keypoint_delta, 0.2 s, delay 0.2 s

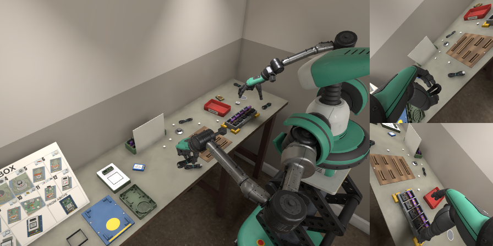R 370 786 1233, 0 100 0, -97 0 25, 96, tips 15 -12 123, 24 106 124, 6 106 125, -10 40 66, -22 39 60. L 20 782 750, 0 100 0, 55 0 -84, 27, tips 15 -25 124, 23 -67 125, 6 -67 125, -10 -43 56, -22 -42 51. Base. Camera 964, 0 62 78, 100 0 0

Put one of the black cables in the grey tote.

R485485525498478447553511471t500515501i500482501m500486500r500500500l500500500 L527481539485499501508501481t501484496i499508498m500508497r500501500l500500500 B500500500
